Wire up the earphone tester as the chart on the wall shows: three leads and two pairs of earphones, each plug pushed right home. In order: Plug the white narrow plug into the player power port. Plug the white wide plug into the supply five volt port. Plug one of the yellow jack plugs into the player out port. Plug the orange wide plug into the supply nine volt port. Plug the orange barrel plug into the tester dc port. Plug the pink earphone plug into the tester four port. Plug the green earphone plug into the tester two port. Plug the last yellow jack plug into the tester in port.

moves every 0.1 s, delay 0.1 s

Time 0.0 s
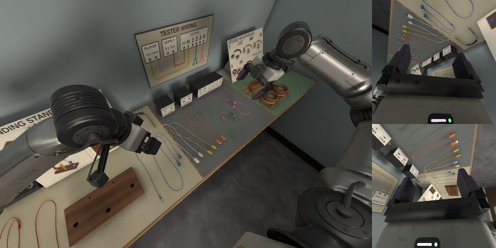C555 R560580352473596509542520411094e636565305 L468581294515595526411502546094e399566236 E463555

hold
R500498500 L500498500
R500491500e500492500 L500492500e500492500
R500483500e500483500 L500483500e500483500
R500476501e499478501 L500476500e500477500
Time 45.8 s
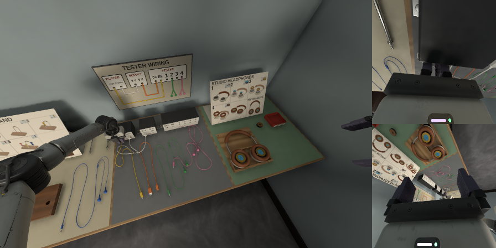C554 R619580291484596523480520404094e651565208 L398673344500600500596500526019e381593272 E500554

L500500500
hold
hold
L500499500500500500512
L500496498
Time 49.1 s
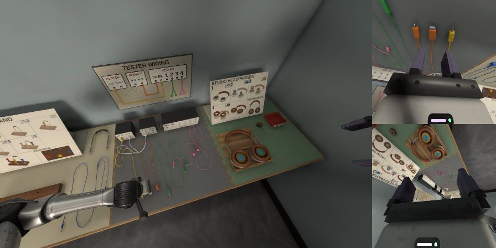C554 R619581291484596523480520404094e651565208 L449668276503597523405510470038e369614245 E500554

L501501498500497499500
L501500500500499500500
hold
L500500500
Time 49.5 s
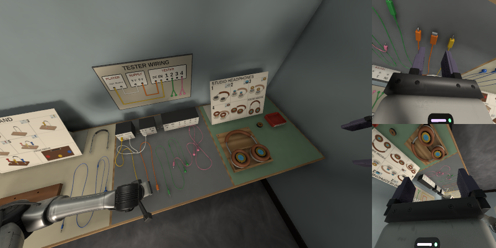C554 R619581291484596523480520404094e651565208 L450669275504597523408513463038e370615244 E500554

hold
hold
L500504501497500501490
L501509503494500501500
L503518507488500502500
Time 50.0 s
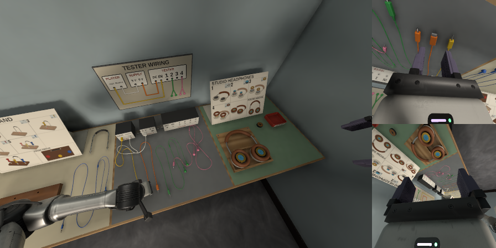C554 R619581291484596523480520404094e652565208 L451671275503598519408510463038e371616245 E500554

L504525508484501503500e515506518
L504524507487501502500
L502519504492500501500
L499513500
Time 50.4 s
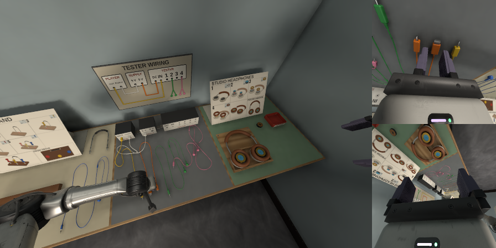C554 R619580291484596523480520404094e651565208 L452680278500600501407501462028e376618251 E500554

L499508499
L500503500
hold
hold
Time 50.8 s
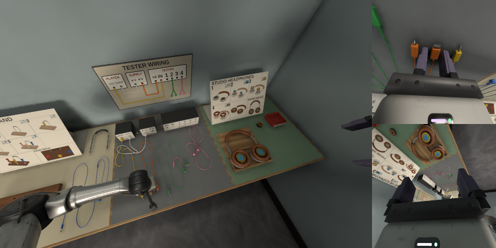C554 R619580291484596523480520404094e651565209 L452682278500600500407500462028e376619250 E500554

hold
hold
L500500500500500500472
hold
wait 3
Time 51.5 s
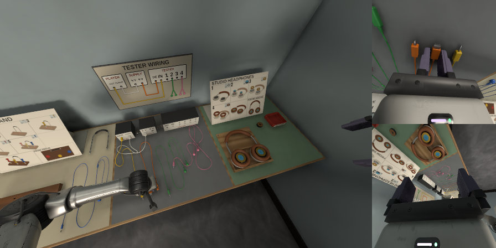C554 R619580291484596523480520404094e651565208 L452682278500600500407500462016e376619250 E500554

hold
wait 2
L500498500
L499495500500501500500
L497490501501505500500
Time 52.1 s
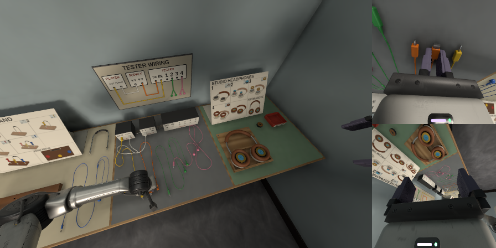C554 R619580291484596523480520404094e651565208 L452682278500600500407500462015e376619250 E500554

L495487503502510501500
L491487504504518501500
L488489506506527501500
L484491507507534502500
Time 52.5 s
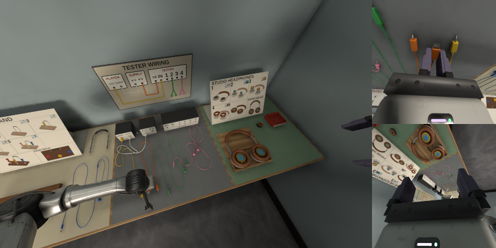C554 R619580291484596523480520404094e651565208 L449677279500600504402501482015e372614250 E500554

L483493508508537504500
L482495509508538505500e487479497
L483496510507538506500e488479498
L483495514506538507500e490481499
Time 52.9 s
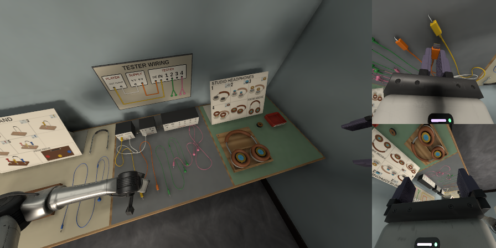C554 R619581291484596523480520404094e651565208 L442674283499599516407493535015e367606249 E500554

L485495518506538508500e493484501
L486495522505538509500e495483504
L486496525504538510500
L486496527503538511500
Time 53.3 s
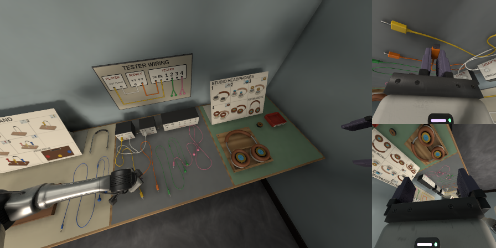C554 R619581291484596523480520404094e652565208 L435672291499597525441479578015e365599250 E500554

L487496527503538512500
L488495527502538512500
L491496529501538512500
L498496533498538512500
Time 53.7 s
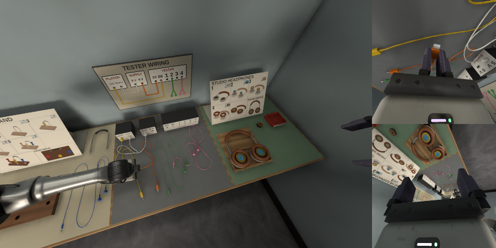C554 R619581291484596523480520404094e651565208 L430670302497596529495471595015e365594254 E500554

L506497536495538511500e517487529
L516497541492537509500e526487537
L522498544490537507500e534490541
L525498545489538506500
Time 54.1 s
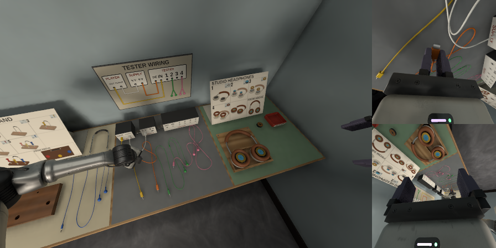C554 R619581291484596523480520404094e652565208 L434669318497597522550482585015e376589269 E500554

L525499544489538505500
L524498544489537503500
L522500543490534501500
L516503539493527500500
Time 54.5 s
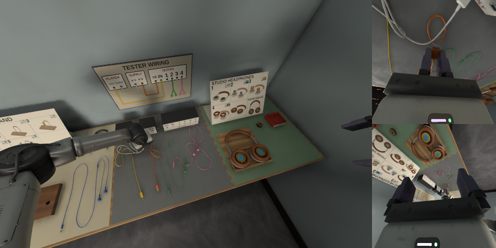C554 R619580291484596523480520404094e652565209 L443669335499600509584496554015e389588280 E500554

L508508534495519500500
L501510526497510501500
L497510520500504500500
L496507512501501500500
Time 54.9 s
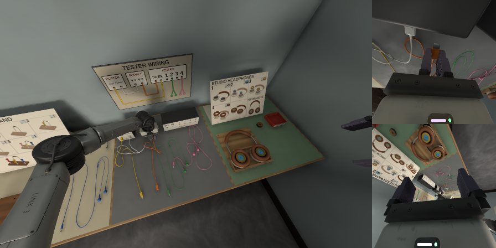C554 R619580291484596523480520404094e651565209 L447671351500600499596500527015e407593288 E500554

L497504505
L499501502
hold
hold
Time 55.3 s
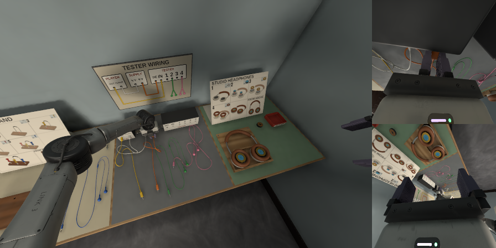C554 R619580291484596523480520404094e651565208 L446673353500600500596500526015e408593288 E500554

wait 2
L500500502
L499500503
L499500505
L498500507
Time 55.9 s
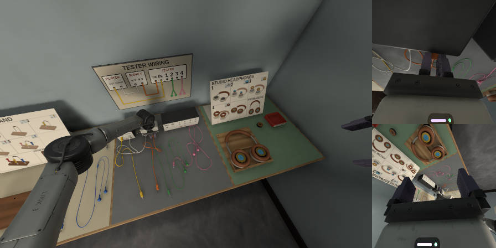C554 R619580291484596523480520404094e651565208 L446673354500600500596500526015e409594289 E500554

L498500508
L498500507
L498499506
L498499506
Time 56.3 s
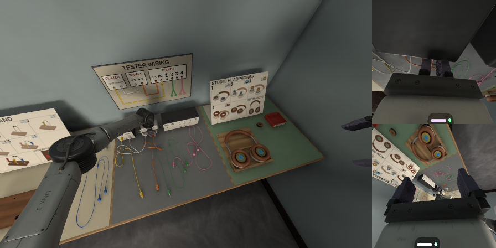C554 R619580291484596523480520404094e651565209 L446673356500600500596500526015e411594289 E500554

hold
hold
hold
L498499506
L498499507
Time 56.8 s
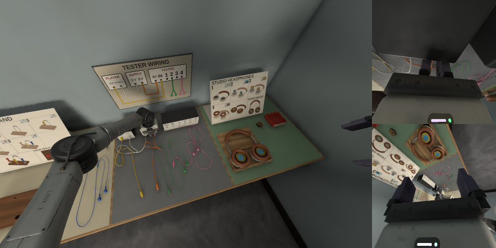C554 R619580291484596523480520404094e651565209 L446673356501600499596500526015e412594290 E500554

L497499509
L497499510
hold
hold
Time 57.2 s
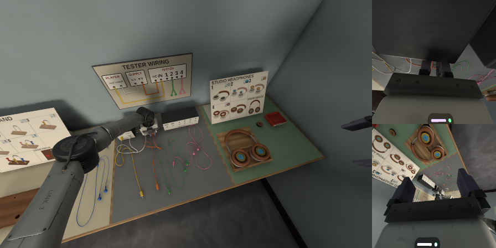C554 R619581291484596523480519404094e651565209 L446673357501600498596500526015e413594290 E500554

hold
hold
L497499508
L497499509
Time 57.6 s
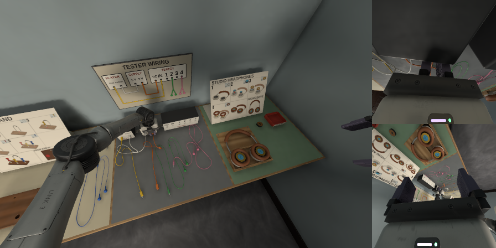C554 R619580291484596523480519404094e651565209 L445673357501600499596500526015e413595290 E500554

L497499509
L497499510
hold
hold
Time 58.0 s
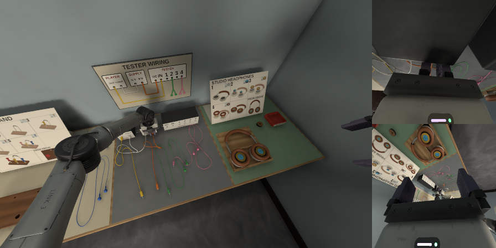C554 R619580291484596523480519404094e651565209 L445673358501600498597500526015e414595291 E500554

hold
L497499509
L497499510
hold
L497499509
L498499505502500501500
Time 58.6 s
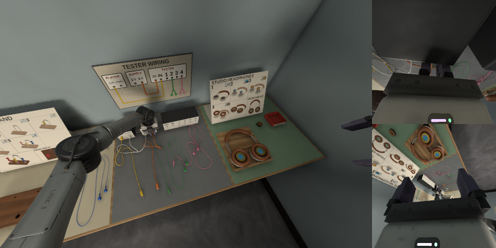C554 R619581291484596523480519404094e651565209 L445673358501600498597500526015e414595291 E500554

L500499500
L500499499
hold
hold
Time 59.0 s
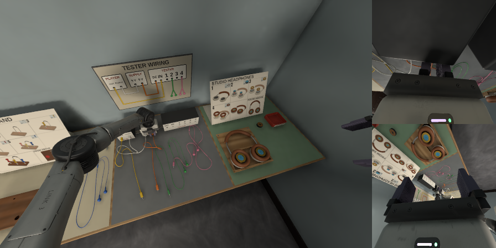C554 R619580291484596523480520404094e651565209 L445673357500600500597500526015e413595290 E500554

L500499499500500500515
hold
hold
hold
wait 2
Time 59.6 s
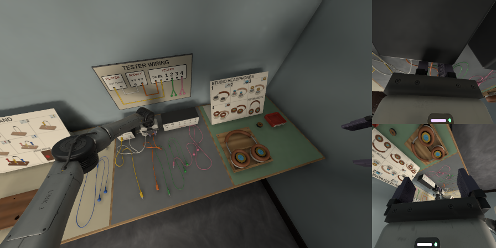C554 R619580291484596523480520404094e651565209 L445673357500600500597500526030e412594290 E500554

hold
hold
L500498499
L501495498
L500488495
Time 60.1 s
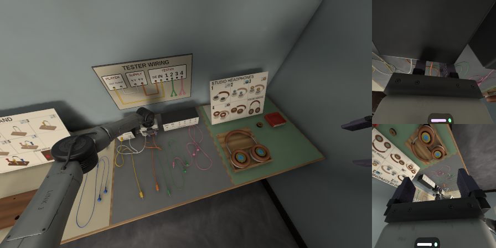C554 R619580291484596523480520404094e651565209 L445672357500600500597500526030e411594290 E500554

L498481490501500500500
L493473482503500500500
L488468475504500501500
L483465467505500501500
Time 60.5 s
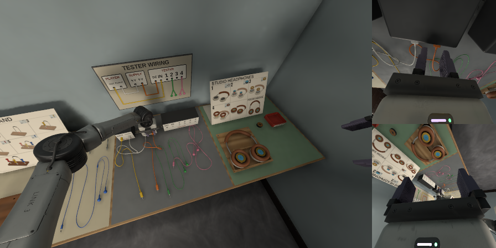C554 R619580291484596523480520404094e651565208 L444665353500600502597500526030e403589288 E500554

L480467462506500501500
L477473456507500502500
L476479453507500502500e455482466
L476483451507500501500e458485463
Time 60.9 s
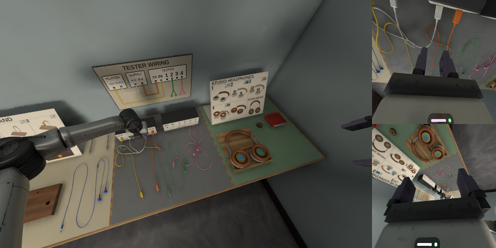C554 R619580291484596523480520404094e652565208 L435650335497599513597500526030e378576273 E500554

L476486450507500501500e461490460
L476488449507500502500e463492457
L477488450507500502500
L480490456507500502500
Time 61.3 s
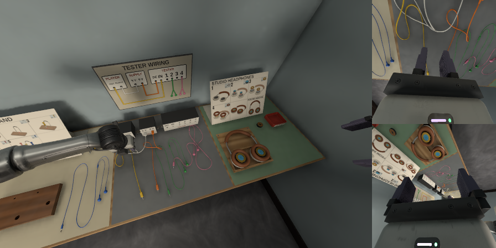C554 R619580291484596523480520404094e652565208 L426645316495597523597499526030e366573260 E500554

L483492465505500501500
L490495478503500501500
L495497490
L498499497
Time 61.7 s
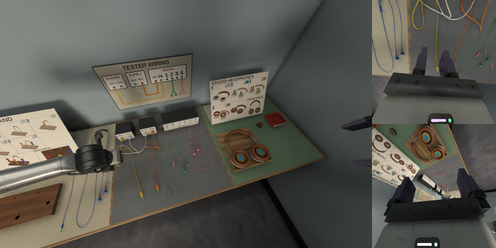C554 R619581291484596523480520404094e652565208 L419641301493595531597499525030e356572245 E500554

hold
hold
hold
B500500501
B500500508
